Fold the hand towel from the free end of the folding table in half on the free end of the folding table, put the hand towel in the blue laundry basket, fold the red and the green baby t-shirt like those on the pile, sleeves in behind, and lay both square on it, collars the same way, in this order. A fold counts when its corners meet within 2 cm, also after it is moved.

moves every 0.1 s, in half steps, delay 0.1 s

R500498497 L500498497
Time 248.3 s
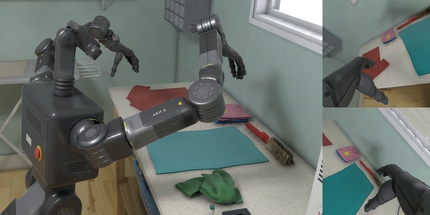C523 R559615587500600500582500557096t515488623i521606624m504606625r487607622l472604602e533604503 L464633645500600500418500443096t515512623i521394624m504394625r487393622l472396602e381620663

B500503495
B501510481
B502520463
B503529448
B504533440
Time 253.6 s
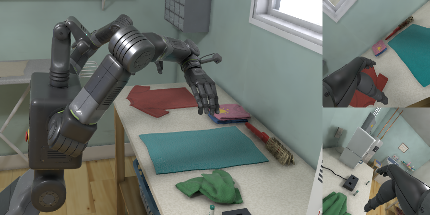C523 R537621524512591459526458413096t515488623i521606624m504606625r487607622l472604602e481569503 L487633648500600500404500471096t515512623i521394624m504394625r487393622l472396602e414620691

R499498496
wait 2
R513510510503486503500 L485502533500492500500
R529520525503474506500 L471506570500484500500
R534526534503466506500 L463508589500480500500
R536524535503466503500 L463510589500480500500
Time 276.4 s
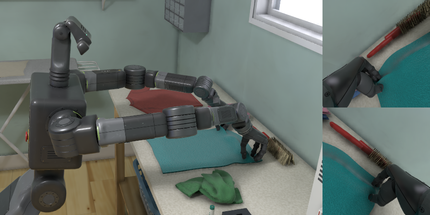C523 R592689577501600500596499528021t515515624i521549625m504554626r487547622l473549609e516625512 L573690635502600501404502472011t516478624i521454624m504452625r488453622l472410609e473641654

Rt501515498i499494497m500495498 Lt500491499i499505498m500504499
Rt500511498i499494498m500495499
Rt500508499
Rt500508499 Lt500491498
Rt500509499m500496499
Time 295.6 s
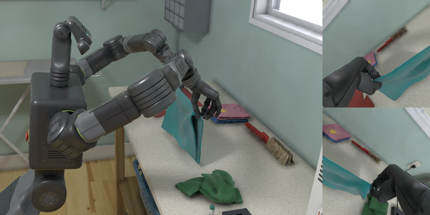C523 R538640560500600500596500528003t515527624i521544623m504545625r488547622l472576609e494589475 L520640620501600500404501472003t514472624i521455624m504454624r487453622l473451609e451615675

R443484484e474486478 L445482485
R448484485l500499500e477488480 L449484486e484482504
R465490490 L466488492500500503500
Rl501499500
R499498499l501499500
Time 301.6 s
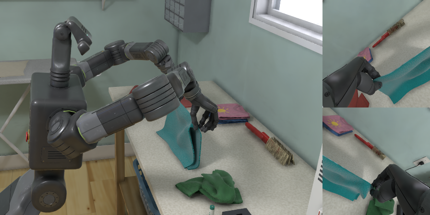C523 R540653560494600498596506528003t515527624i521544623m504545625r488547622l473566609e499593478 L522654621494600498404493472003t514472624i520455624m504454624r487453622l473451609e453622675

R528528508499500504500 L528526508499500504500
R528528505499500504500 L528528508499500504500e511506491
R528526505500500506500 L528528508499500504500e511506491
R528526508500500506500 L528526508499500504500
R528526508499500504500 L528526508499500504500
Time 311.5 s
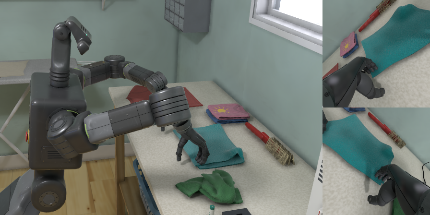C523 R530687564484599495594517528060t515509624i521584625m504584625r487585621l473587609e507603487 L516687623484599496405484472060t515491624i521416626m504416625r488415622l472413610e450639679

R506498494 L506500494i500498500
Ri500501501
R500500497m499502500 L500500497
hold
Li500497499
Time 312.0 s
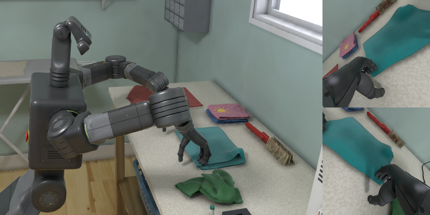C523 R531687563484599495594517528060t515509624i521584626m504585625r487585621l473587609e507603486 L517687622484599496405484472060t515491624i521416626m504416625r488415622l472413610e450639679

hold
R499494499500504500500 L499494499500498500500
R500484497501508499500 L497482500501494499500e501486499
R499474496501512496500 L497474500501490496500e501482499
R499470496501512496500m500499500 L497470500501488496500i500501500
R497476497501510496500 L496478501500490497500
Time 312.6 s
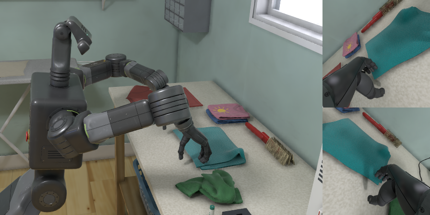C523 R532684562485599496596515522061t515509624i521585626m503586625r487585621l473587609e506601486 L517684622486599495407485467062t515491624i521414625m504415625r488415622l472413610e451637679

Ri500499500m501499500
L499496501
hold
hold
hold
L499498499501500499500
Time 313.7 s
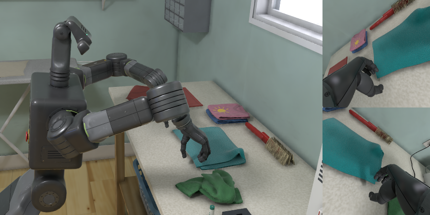C523 R533682560490599499599510502038t515520624i521573626m504573625r487573621l473576610e506599488 L517682624491599496415490448038t515480624i521427625m504427625r488427622l472424609e452635677

R507498482499532493500t499500500i500497500m500498500r500498500l500500499 L497500509506468494500t500501500i500501500m500503500r500502500l500503500
R507498484499532493500t500503500i500496500m500495500r500497500l500497500 L499502510506468494500t500497500i500504500m500505500r500502500l500503500
R507500484499532493500t500501500i500500501m500499500e500492523 L499500510506468494500t500499500i500499500m500501500e515496487
R507502484499532493500t501507499i500497499m500499499l500498500e500492525 L499500510504468493500t500492499i500503500m500501499e515496487
R507500484499532493500t500501500i500499500m500499500 L497498509504468493500t500499500i500501500m500501500e514492489
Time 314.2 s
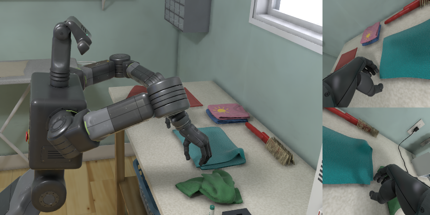C523 R535683556496600500596504474032t515523624i521570626m504571625r487570621l473572609e506597493 L517683627497600498433497426034t515477624i521428625m504429625r488430622l472428609e456635674

R505500483499532493500t500502500i500497499 L497500509504468496500t500498500e517484483
R505500483499532493500t500508499i500495499m500497500 L499498510504468496500t501492499i500504500m500504500e515476484
R504504487499526493500t500501500i500499500m499500500 L499504507504476496500t500499500i500501500m500501500e511478489
R501512493t500498501i500502501e511518508 L497512503503488497500t500502500e508484491
R499516499m500501500e514526497 L499514501e503488494
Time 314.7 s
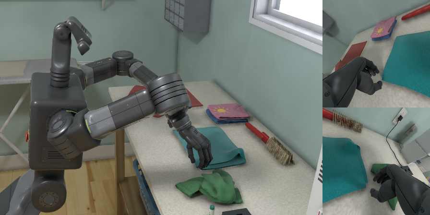C523 R537684553501600499588498452027t515527624i521567625m504570625r487570621l472572609e507598497 L517684629501600501452502412027t515473624i521431625m504432625r488430622l472428609e459631671

R499518499i500502500e514530494 L499516499m500499500e503490494
R500518500t500499500e511524500 L499516499e501494499
R499520499 L499518499e503494497
R497514500 L497512500e501496499
R497506500 L499504499e500498500
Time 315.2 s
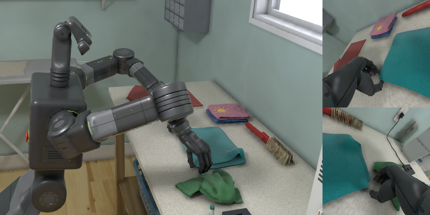C523 R537689553501600499588498452030t515524625i521569625m504570625r487570621l472572609e509603497 L517689629501600501452502412030t515475624i521431625m504431625r488430622l472428609e460629670

hold
hold
hold
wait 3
R500498500 L500498500
hold
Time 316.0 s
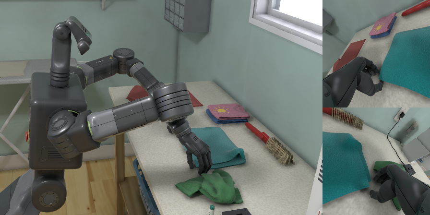C523 R538690553501600499588498452030t515524625i521569625m504570625r487570621l472572609e509603497 L517689629501600501452502412030t515475624i521431625m504431625r488430622l472428609e460629670

hold
L499498499
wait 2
R500498503 L501498496
R503498506 L506498494
R503498508 L506498494
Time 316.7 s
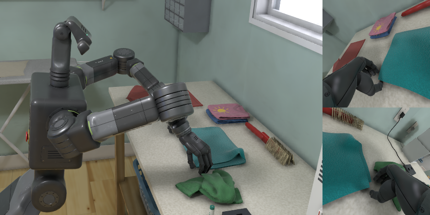C523 R538690554501600499588498452030t515524625i521569625m504570625r487570621l472572609e509603497 L518689629501600501452502412030t515475624i521431625m504431625r488430622l472428609e460629670

R503498508 L506498494
R503498508 L506496494
R504498507 L507496496
R504498507 L508498494
R503498508 L507498493
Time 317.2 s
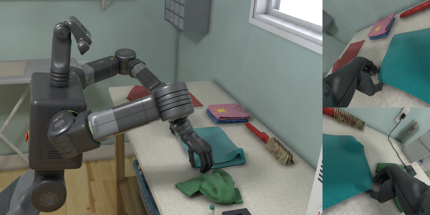C523 R539690556501600499588498452030t515524625i521569625m504570625r487570621l472572609e510604499 L520689628501600501452502412030t515475624i521431625m504431625r488430622l472428609e462629668

R503498508 L506498494
R503498508 L506498494
R503498508 L506498494
R504498507 L506498494
R504498507 L506498494
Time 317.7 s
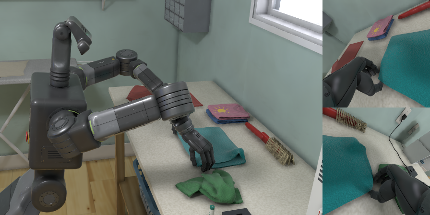C523 R541690558501600499588498452030t515524625i521569625m504570625r487570621l472572609e510604502 L522689626501600501452502412030t515475624i521431625m504431625r488430622l472428609e464629666

R504498507 L507498493
hold
R499498501
hold
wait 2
R494496492 L490498504
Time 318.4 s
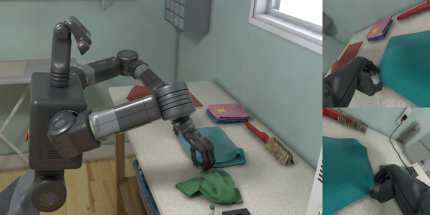C523 R541690559501600499588498452030t515524624i521569625m504570625r487570621l472572609e510605502 L523689625501600501452502412030t515475624i521431625m504431625r488430622l472428609e464629666

R490496485 L483498509
R487496479 L479496510
R487496479 L479496510
R487496479 L477496512
R487494482 L479494510500502500500
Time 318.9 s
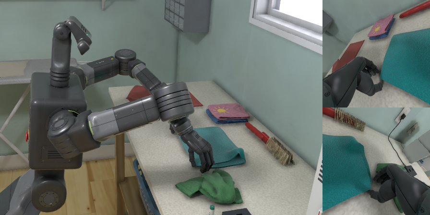C523 R539689555501600499588498452030t515524625i521569625m504570625r487570621l472572609e510604498 L518689628501600501452502412030t515475624i521431625m504431625r488430622l472428609e461629669

R487484490500490500500 L483484503500512500500
R487472499500476500500 L487474496500522500500e480480517
R487466504501470501500 L487468493500530503500e478474517
R487466504500470503500 L487466493500530503500
R489464506500470500500 L489466492499530501500
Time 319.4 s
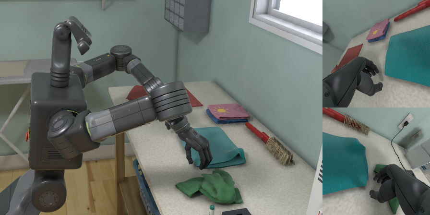C523 R536683554501600500595499469030t515524625i521569625m504570625r487570621l472572609e507600491 L515683627501600501436501423030t515475624i521431625m504431625r488430622l472428609e456625673

R487466507500470500500 L489466492500530500500
R487466507501470501500 L489466492500530500500
R487468504501472501500 L489468492499528501500
R492478503500482500500 L493478496499518501500
R497490500500492500500 L497490497
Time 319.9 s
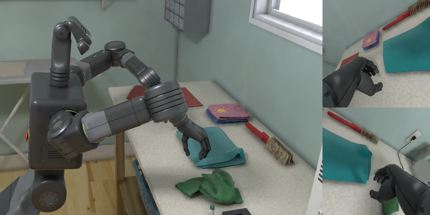C523 R533676556500600500600500493030t515524625i521569625m504570625r487570621l472572609e504597484 L513676626500600500420500440030t515475624i521431625m504431625r488430622l472428609e450622677

hold
R499498499
hold
R513496507500496500500t500494500i500506500m500505500r500506500l500506500 L499496493500504500500
R541492518500490500500t500489500i500511500m500511500r500512500l500511500 L501492482500512500500
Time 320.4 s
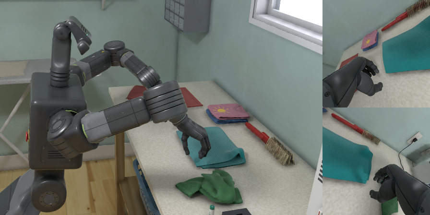C523 R534675556500600500600500495033t515523625i521571625m504571625r487571621l472573609e504598484 L513676625500600500419500441030t515475624i521431625m504431625r488430622l472428609e450622677

R565490528500484500500t500485500i500514500m500514500r501513500l500514500e509506517 L504488473500516500500
R572490532500482500500i500510500r500510500 L504486470500518500500
R570488532500482500500m500505500r500505500 L502484469500518500500
R570488532501482499500 L502484469499518499500
R570488532501482499500 L502484469499518499500
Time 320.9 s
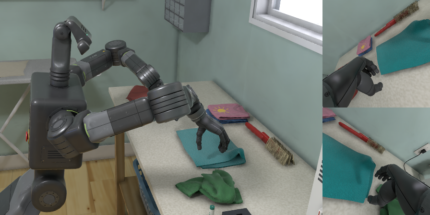C523 R552673565499600500599501510062t515508625i521585625m504585625r487585621l472587609e507601489 L514673618500600500411500455030t515475624i521431625m504431625r488430622l472428609e452621675

R568490530501482499500 L502486469500518500500e508490491
R564494529501484499500 L504490470500516500500e510490490
R557502522500488497500 L503494475500512500500e511496489
R551506522500492497500 L501496476500510500500e511496489
R548508519501492499500 L500498475500508500500
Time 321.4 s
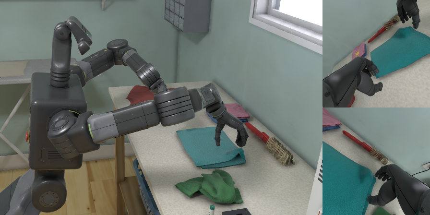C523 R569673572500600500597500523062t515508625i521585625m504585625r487585621l472588609e511606496 L516671611500600500406500467030t515475624i521431625m504431625r488430622l472428609e455619673

R548510519500492500500 L500500475500508500500
R548508519500492500500 L501496476500508500500
R537514517501494499500 L500498480500506500500
R517518508
R503520500
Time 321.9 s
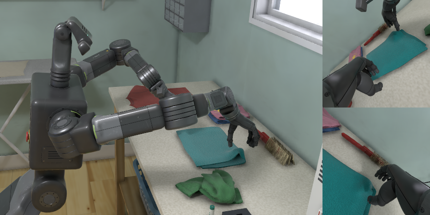C523 R579676577500600500596500528062t515508625i521585625m504585625r487585621l472587609e513612503 L516671606500600500404500472030t515475624i521431625m504431625r488430622l472428609e457619670

R497520497
R499522499
R499524499
R499524499
R497522500
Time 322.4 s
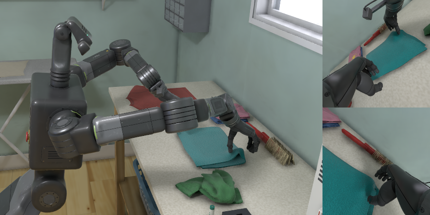C523 R579683577500600500596500528062t515508625i521585625m504585625r487585621l472587609e514616503 L516671606500600500404500472030t515475624i521431625m504431625r488430622l472428609e457619670

R497516500
hold
hold
hold
Rt500505500i500495500m500495500r500495500l500495500
hold
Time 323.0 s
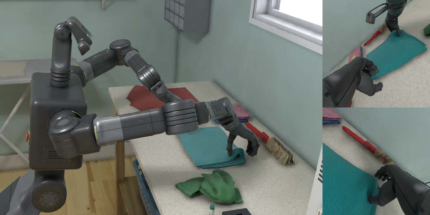C523 R579686577500600500596500528062t515508625i521585625m504585625r487585621l472587609e515617504 L516671606500600500404500472030t515475624i521431625m504431625r488430622l472428609e457619670

Rt500505500i500495500m500495500r500495500l500496500
Rt500504500i500495500m500495500r500495500l500496500
Rt500504500i500495500m500495500r500495500l500495500
Rt500504500i500495500m500495500r500495500
Rt500504500i500495500m500495500r500495500l500496500
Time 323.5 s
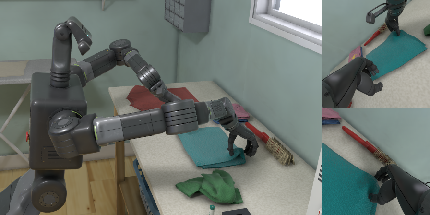C523 R579686577500600500596500528046t515515625i521576625m504576625r487576621l472578609e515617504 L516671606500600500404500472030t515475624i521431625m504431625r488430622l472428609e457619670

Rt500504500i500495500m500495500r500495500l500495500
Rt500505500i500495500m500495500r500495500l500495500
Rt500505500i500495500m500495500r500495500l500495500
Rt500505500i500495500m500495500r500495500l500495500
Rt500505500i500495500m500495500r500495500l500495500
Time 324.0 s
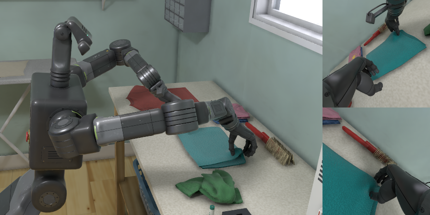C523 R579686577500600500596500528030t515522625i521568625m504567625r487568621l472570609e515617504 L516671606500600500404500472030t515475624i521431625m504431625r488430622l472428609e457619670

Rt500506500i500495500m500495500r500495500l500495500
Rt500506500i500495500m500495500r500495500l500495500
Rt500506500i500494500m500495500r500495500l500494500
Rt500507500i500494500m500495500r500495500l501494500
Rt499508500i500494500m500495500r500495500l501494500
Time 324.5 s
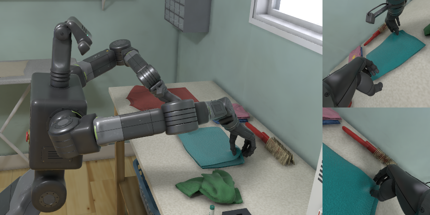C523 R579686577500600500596500528017t516528625i521561626m504560626r487560622l472561609e515617504 L516671606500600500404500472030t515475624i521431625m504431625r488430622l472428609e457619670

Rt499509499i500493499m500494499r500495500l500494500
Rt499510498i500492499m500494499r500495500l500495500
Rt499505498i500492499m500493499r500495500l500494500
Ri500492499m500493499r500495500l500494500
Rt499505499i500498499m500493499r500495500l500495500
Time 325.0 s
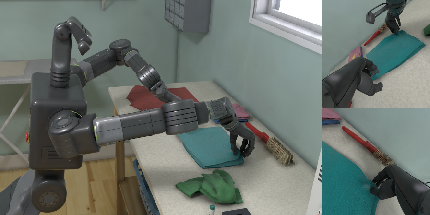C523 R579686577500600500596500528010t516529626i521554626m504554626r487552622l472552610e515617504 L516671606500600500404500472030t515475624i521431625m504431625r488430622l472428609e457619670

Rt499506499i500500499m500493499r500495500
Rt499508499i500496499m500497499
Rt500514497i500492498m501496498
Rt500518495i499490496m501495497
Rt500518495
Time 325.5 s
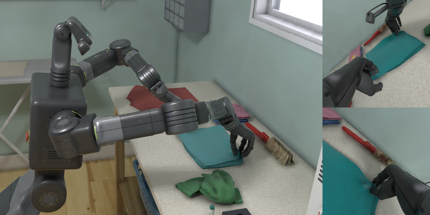C523 R579686577500600500596500528007t517530626i522552626m504552627r487547622l472549610e515617504 L516671606500600500404500472030t515475624i521431625m504431625r488430622l472428609e457619670

hold
hold
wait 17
Rt499513496i499493497m500498498r500504501l499503501
Rt499499499i500508501m500511500r499517502l497514502
Rt498484500i500523501m500526501r499533502l499530501
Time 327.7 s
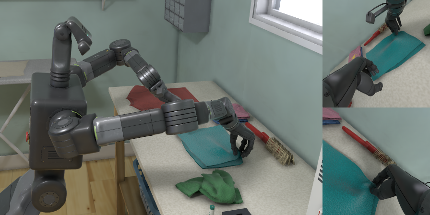C523 R579686577500600500596500528007t517531625i521554626m504554626r487549622l471551610e515617504 L516671606500600500404500472030t515475624i521431625m504431625r488430622l472428609e457619670

Rt498478500i500525500m501527500r500530500l502528500
Rt499480499i499518498m501518498r502516498l502519498
Rt500491499i500512498m500509498r501508498l502509498
Rl501506498
Rr500503499
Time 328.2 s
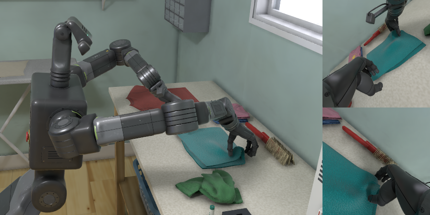C523 R579686577500600500596500528059t515509624i521582625m504584625r488583622l472584610e515617504 L516671606500600500404500472030t515475624i521431625m504431625r488430622l472428609e457619670

Ri500501500
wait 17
R496500499
R491500497e499494501
R491502497
R491500497
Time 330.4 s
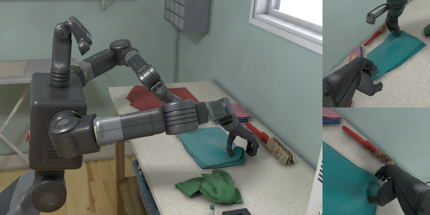C523 R578686576500600500596500528060t515509624i521585625m504585625r488585621l473587609e514617503 L516671606500600500404500472030t515475624i521431625m504431625r488430622l472428609e457619670

R489500497
R487498496 L499498499
R486498494
R486498494
R486498494
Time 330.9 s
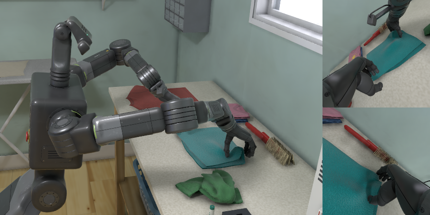C523 R576687576500600500596500528061t515509624i521585625m504585625r488585621l473587609e514615502 L516671606500600500404500472030t515475624i521431625m504431625r488430622l472428609e457619670

R486498497
hold
hold
R499498499
hold
hold
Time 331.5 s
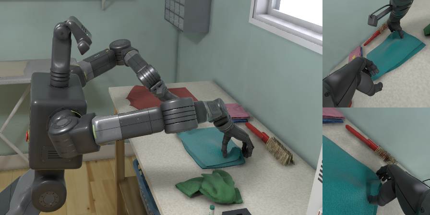C523 R574687575500600500596500528061t515509624i521585625m504585625r488585621l473587609e514615501 L516671606500600500404500472030t515475624i521431625m504431625r488430622l472428609e457619670

R491492494503500489500
R486486492505500477500
R482484490507500473500
R480486489507500473500
R477490489505500480500
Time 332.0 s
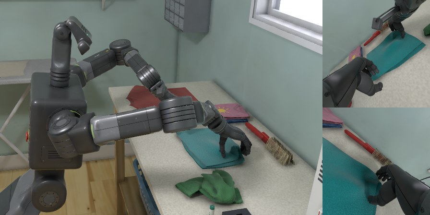C523 R571684573517598505594482528061t515509624i521585625m504585625r488585621l473587609e512612495 L516671606500600500404500472030t515475624i521431625m504431625r488430622l472428609e457619670

R474496489
R473500488501500496500
R472500486501500496500
R472500486501500496500
R473500488501500496500e496496484
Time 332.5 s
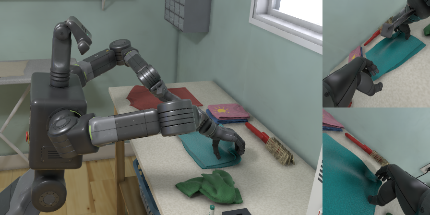C523 R565684570524597507593475527061t515509624i521585625m504585625r488585621l473587609e511612489 L516671606500600500404500472030t515475624i521431625m504431625r488430622l472428609e457619670

R477502492e497496494
R483504495
R486506497
R487502496
R484502496
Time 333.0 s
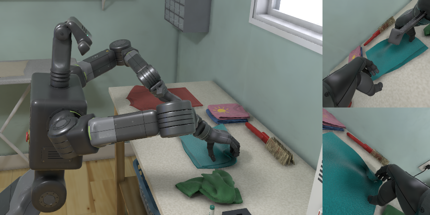C523 R561685569525597508593474527061t515509624i521585625m504585625r488585621l473587609e511611488 L516671606500600500404500472030t515475624i521431625m504431625r488430622l472428609e457619670

R484500496
R484498496m500499500
R484498496
R484498496
R484498496
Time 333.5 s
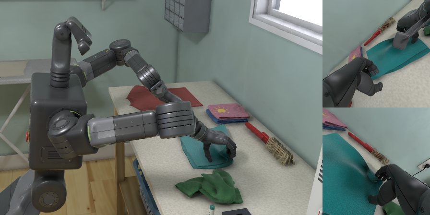C523 R558686568525597508593474527060t515510624i521585625m504585625r488585621l473587609e511611486 L516671606500600500404500472030t515475624i521431625m504431625r488430622l472428609e457619670

R489498497
Rt500499500
hold
hold
R507492501499500501500 L494494509
R516484504497500506500m501499500 L493492518
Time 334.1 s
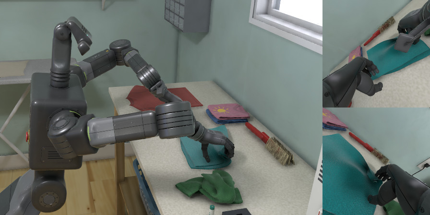C523 R556686567525597507593474527060t515510624i521585625m504585625r488585621l473587609e510611486 L516671606500600500404500472030t515475624i521431625m504431625r488430622l472428609e457619671

R521478507499500507500t500499500 L492492523
R518476507499500507500 L492492526
R516470504499500507500t500501500m499500500 L492492534
R510462504497500509500t500501500 L492492543
R507460504497500509500 L492494548
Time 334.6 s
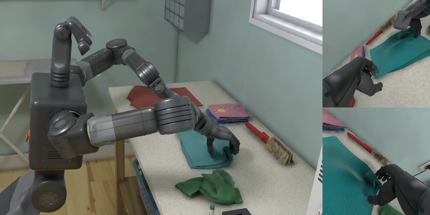C523 R561681569519598506594480527060t515509624i521585625m504584625r488585621l473587609e510608488 L515669612500600500404500472030t515475624i521431625m504431625r488430622l472428609e452619675

R506460503497500509500 L492494548
R507462501497500509500 L492494548e459500527
R504462499497500509500 L495494548
R483466495497500509500e489476497 L492496554
R460472489497500509500e484474487 L489498560
